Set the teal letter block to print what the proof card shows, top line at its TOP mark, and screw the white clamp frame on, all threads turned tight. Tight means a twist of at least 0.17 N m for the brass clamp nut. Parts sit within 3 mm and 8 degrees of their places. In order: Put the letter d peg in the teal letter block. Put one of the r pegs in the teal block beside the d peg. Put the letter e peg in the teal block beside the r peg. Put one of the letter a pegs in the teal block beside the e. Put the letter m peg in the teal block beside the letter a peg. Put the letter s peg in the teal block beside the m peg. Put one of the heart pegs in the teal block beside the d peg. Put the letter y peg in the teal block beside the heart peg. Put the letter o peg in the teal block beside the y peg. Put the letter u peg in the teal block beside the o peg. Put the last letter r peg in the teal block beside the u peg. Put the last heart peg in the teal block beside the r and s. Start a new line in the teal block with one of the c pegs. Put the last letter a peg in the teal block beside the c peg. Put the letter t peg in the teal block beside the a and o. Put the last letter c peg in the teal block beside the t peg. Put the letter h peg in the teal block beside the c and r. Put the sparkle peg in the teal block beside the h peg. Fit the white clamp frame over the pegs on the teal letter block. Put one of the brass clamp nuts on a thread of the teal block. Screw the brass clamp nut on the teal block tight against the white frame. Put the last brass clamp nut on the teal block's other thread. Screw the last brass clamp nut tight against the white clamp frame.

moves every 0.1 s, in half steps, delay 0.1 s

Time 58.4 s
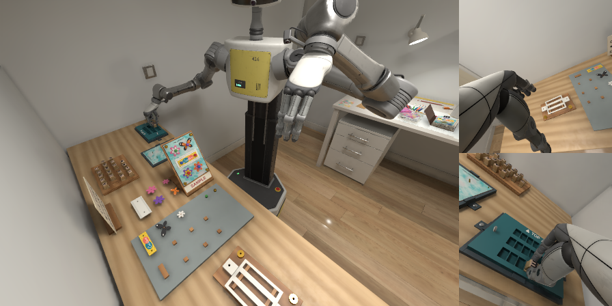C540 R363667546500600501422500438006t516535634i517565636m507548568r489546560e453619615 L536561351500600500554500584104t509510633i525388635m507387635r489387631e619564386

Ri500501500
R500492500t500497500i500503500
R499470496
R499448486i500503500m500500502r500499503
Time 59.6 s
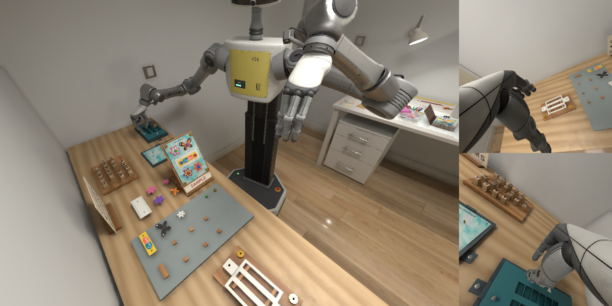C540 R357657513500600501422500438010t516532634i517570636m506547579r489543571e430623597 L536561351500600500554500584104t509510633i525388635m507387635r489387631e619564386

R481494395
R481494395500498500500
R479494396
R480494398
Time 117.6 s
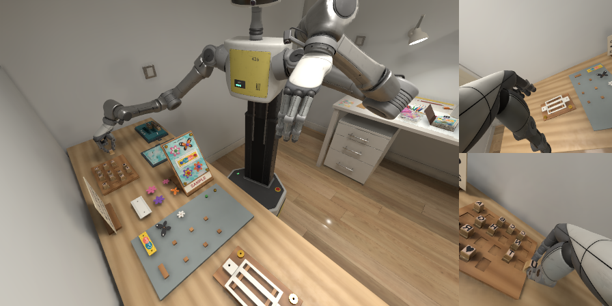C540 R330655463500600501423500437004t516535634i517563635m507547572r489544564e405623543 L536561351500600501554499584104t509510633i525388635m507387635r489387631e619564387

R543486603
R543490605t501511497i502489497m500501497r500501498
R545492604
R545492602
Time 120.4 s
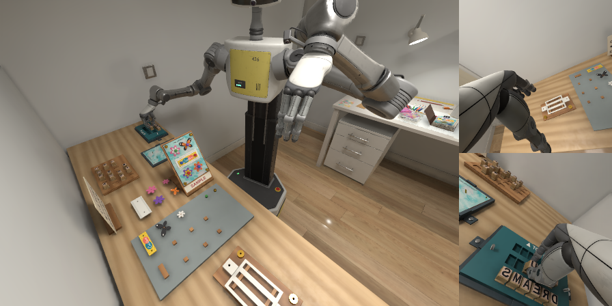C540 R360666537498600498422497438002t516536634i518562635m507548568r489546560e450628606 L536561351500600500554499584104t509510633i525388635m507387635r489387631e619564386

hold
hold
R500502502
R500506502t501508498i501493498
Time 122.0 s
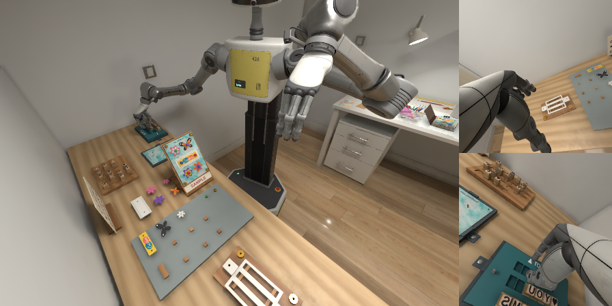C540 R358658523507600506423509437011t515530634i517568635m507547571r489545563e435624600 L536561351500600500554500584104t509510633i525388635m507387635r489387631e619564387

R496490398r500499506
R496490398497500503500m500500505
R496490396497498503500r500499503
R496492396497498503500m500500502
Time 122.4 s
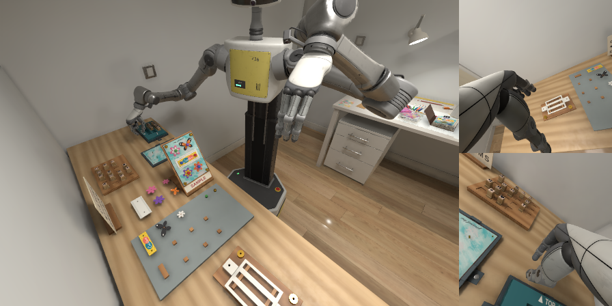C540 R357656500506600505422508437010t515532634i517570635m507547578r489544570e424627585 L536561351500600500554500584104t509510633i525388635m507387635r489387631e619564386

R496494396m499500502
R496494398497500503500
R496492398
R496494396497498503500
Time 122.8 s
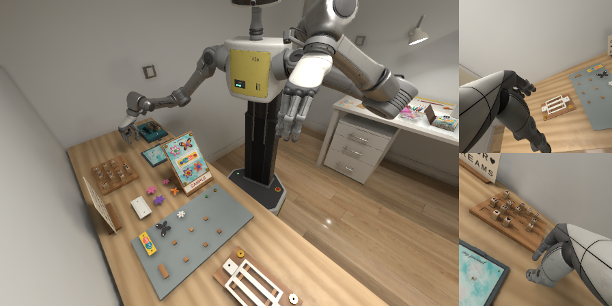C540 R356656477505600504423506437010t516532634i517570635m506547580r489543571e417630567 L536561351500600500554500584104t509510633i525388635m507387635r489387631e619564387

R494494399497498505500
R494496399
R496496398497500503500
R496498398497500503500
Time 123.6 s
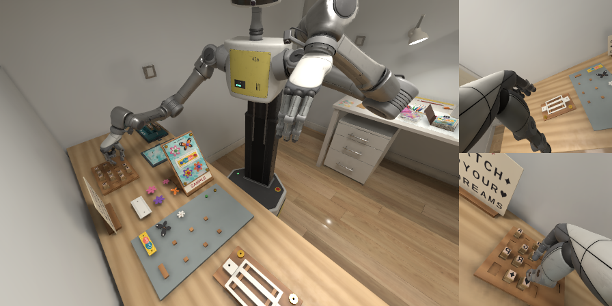C540 R353656433501600502423502436010t516532634i517570635m506547580r489543571e410628526 L536561351500600500554500584104t509510633i525388635m507387635r489387631e619564387

R499534480
R499534496
R501524504
hold
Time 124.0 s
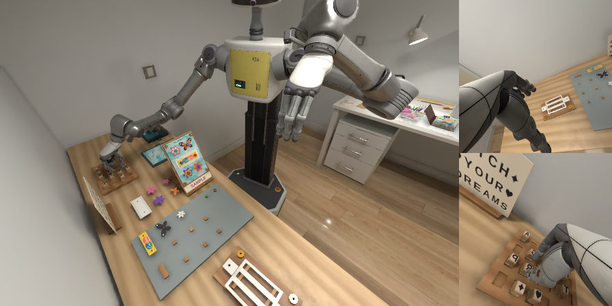C540 R353663428501600501424502435010t516532634i517570635m506547580r489543571e412629521 L536561351500600500554500584104t509510633i525388635m507387635r489387631e619564387

hold
hold
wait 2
R499498504
hold
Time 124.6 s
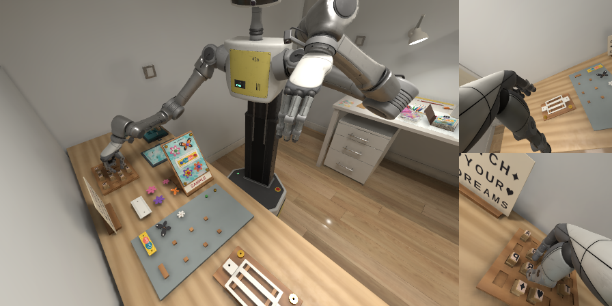C540 R353664428501600501424501435010t516532634i517570635m506547580r489543571e413629521 L536561351500600500554500584104t509510633i525388635m507387635r489387631e619564387

hold
hold
R502506500
R502514500500502500500t501502500i500499500
R502518501t501505500i500495500
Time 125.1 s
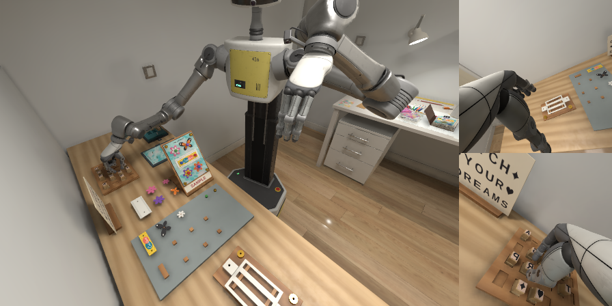C540 R353665428501600501424501436009t516532634i517570635m506547580r489543571e413629521 L536561351500600500554500584104t509510633i525388635m507387635r489387631e619564387

R500518502t501505500
R500512502t501505500i500495500
Rt500502499i500498499
Rt501506498i501494498m500500499r500500499
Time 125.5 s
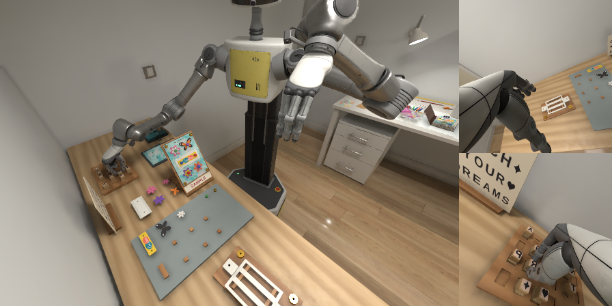C540 R353668428501600501423501436004t516536635i517567636m506547580r489543571e414630521 L536561351500600500554500584104t509510633i525388635m507387635r489387631e619564387

Rt501510496i502490496m500500496r500500497
Rt501512497i502489497
R500494502t501511497m500500497r500500497
R500476502t501511497m500500497r500500497
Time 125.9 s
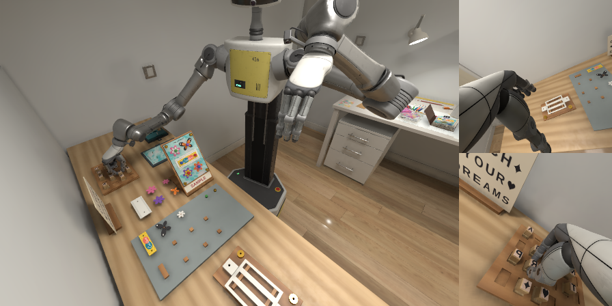C540 R353668428501600501423501436003t516537634i517565635m506547577r489543568e414631521 L536561351500600500554500584104t509510633i525388635m507387635r489387631e619564387

R501456506t501511497m500500497r500500497
R503444522t501511497m500500497r500501497
R506440544t501511497m500500497r500501497
R509456574500500500500
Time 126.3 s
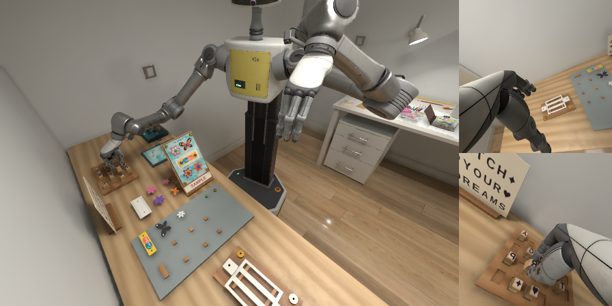C540 R353659431500600501423501436003t516537634i517565635m507547573r489544564e412629523 L536561351500600501554499584104t509510633i525388635m507387635r489387631e619564387

R511476598t501510496m500500497r500501497
R513486606t501510496m500500497
R511490608t501510497r500501498
R513494608t501510497m500501498r500502499
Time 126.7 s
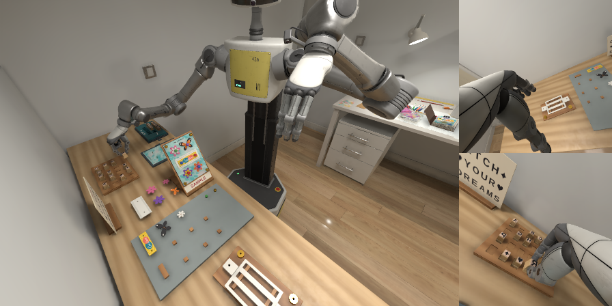C540 R356653451500600500423500436003t516537634i517565635m507547570r489545561e412631539 L536561351500600500554500584104t509510633i525388635m507387635r489387631e619564387

R513494608
R513494608
R513494608
R514496610
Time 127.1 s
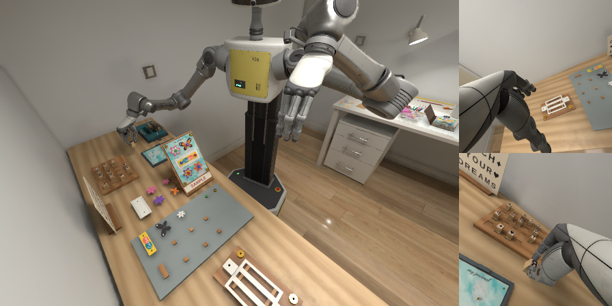C540 R358652474500600500423500436003t516537634i517565635m507548568r489547560e417632560 L536561351500600501554499584104t509510633i525388635m507387635r489387631e619564387

R513496608
R513496608
R513498608
R513498608
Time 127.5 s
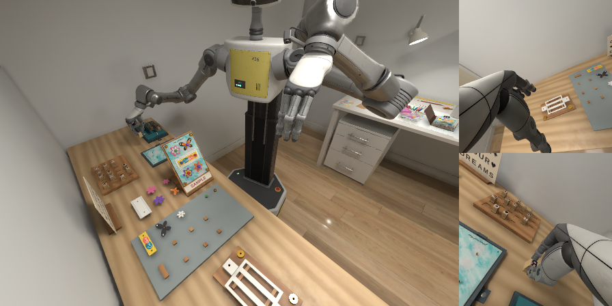C540 R361651497500600500423500436003t516537634i517565635m507548568r489547560e424630581 L536561351500600501554500584104t509510633i525388635m507387635r489387631e619564387

R513498606
R513500606
R514504603
R512514594
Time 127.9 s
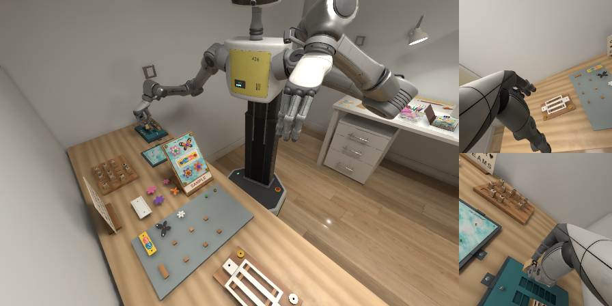C540 R364651520500600500423500436003t516537634i517565635m507548568r489547560e436626599 L536561351500600500554500584104t509510633i525388635m507387635r489387631e619564387

R509524574
R506536542
R504544516
R500540502
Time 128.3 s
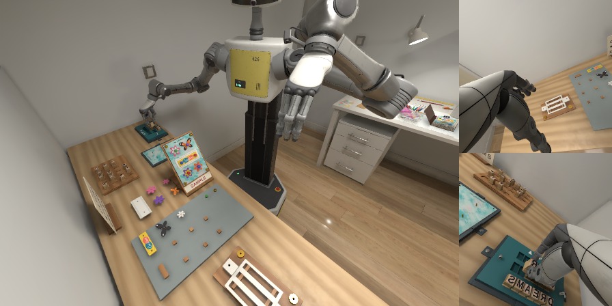C540 R365658533501600501423501436003t516537634i517565635m507548568r489547560e446623608 L536561351500600500554500584104t509510633i525388635m507387635r489387631e619564387

R502530500
R502516501
hold
hold
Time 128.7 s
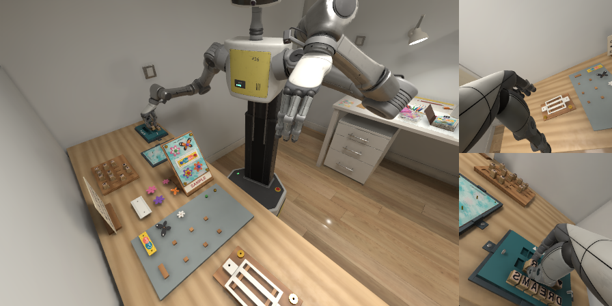C540 R365663533501600501423501436003t516537634i517565635m507548568r489547560e449626607 L536561351500600500554500584104t509510633i525388635m507387635r489387631e619564386

hold
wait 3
R502498500
hold
hold
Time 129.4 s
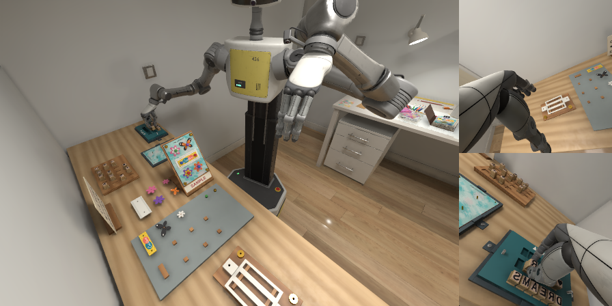C540 R365663533501600501423501436003t516537634i517565635m507548568r489547560e449626607 L536561351500600500554500584104t509510633i525388635m507387635r489387631e619564386

hold
R499502502497502505500
R497506503496504507500
R497508503497504505500
R499508502
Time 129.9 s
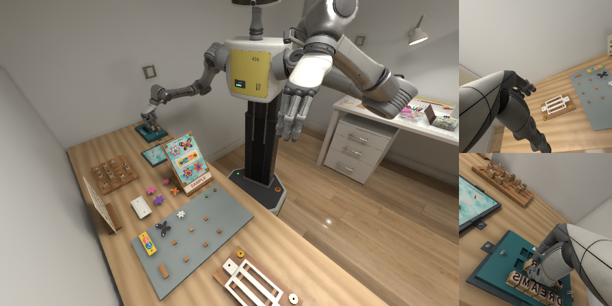C540 R365664533498600499422498437003t516537634i517565635m507548568r489547560e451628606 L536561351500600500554500584104t509510633i525388635m507387635r489387631e619564386

R499508502
R500506502
hold
R502500501
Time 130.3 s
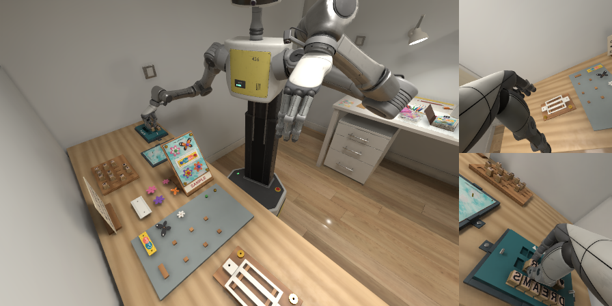C540 R364666533497600499422497438003t516537634i517565635m507548568r489547560e451629606 L536561351500600500554500584104t509510633i525388635m507387635r489387631e619564386

hold
hold
R502502500
R500506500t502508498i501492497
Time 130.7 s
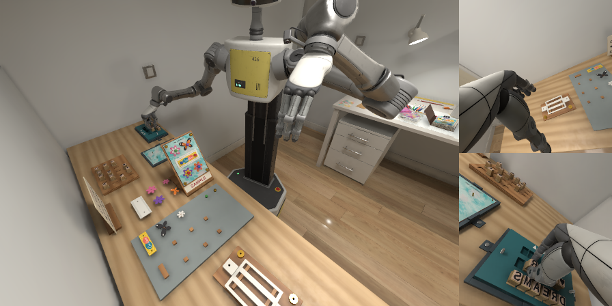C540 R364666533497600499422497438003t516537634i517565635m507548568r489547560e452629606 L536561351500600500554500584104t509510633i525388635m507387635r489387631e619564386

R500506500501500498500t500503499i500497499
R498504500504500493500t500499500i500501500
R495504497509500487500
R495502495513500487500t500499500i500501500
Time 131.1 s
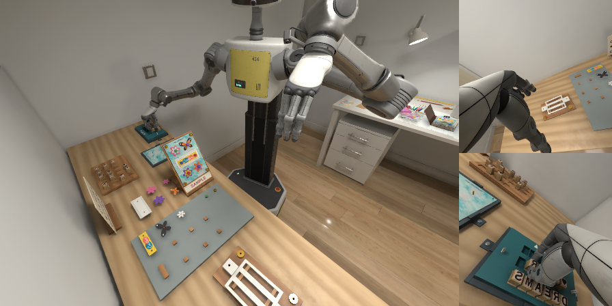C540 R364668533500600500422500438005t516536634i517566635m507548568r489547560e450629605 L536561351500600500554500584104t509510633i525388635m507387635r489387631e619564386

R497500497510500489500i500501500
R498492499505500495500t500498500i500503500
R499468496
R500444484
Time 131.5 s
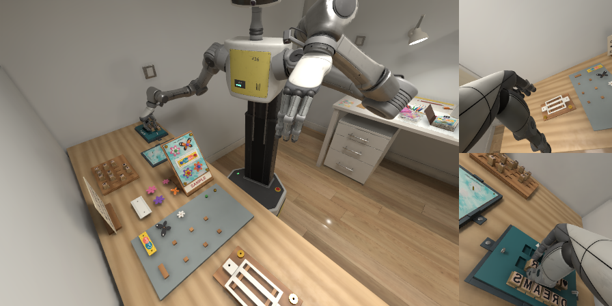C540 R363668533507599507422510438008t516534634i517568635m507548568r489547560e443626604 L536561351500600500554499584104t509510633i525388635m507387635r489387631e619564386

R498450449498498500500m500500502r500499502
R492466414499498502500i499500500m500499505r500498505
R487478394499500502500m500499504r500499506
R489486392497500503500t500499500m500499508r500499506
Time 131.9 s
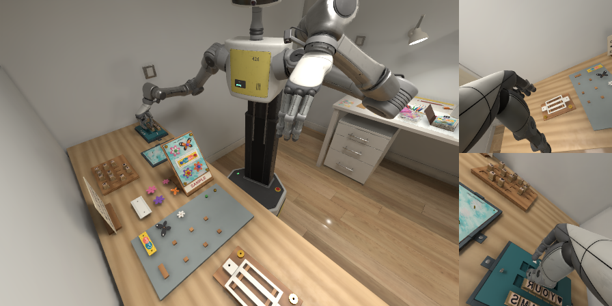C540 R362658522506600507422509438009t516533634i517570635m507548570r489546562e435625599 L536561351500600500554500584104t509510633i525388635m507387635r489387631e619564387

R491488391497498503500m500500506r500499505
R491490393497498503500m500500505r500498504
R491490393m500500502r500499503
R491492393497500503500m500500502
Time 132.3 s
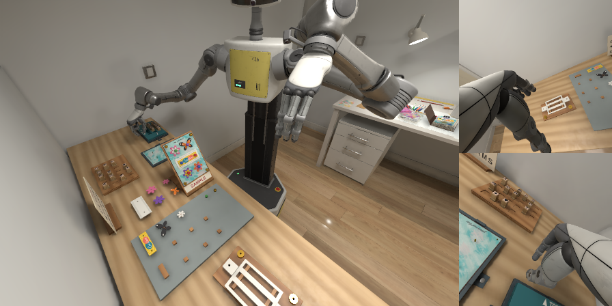C540 R359656497505600505423507437010t516532634i517570636m507547578r489544570e423629581 L536561351500600500554500584104t509510633i525388635m507387635r489387631e619564387

R491494391497498503500r500500501
R491494391497498503500
R491494391495500503500
R491496391495500505500
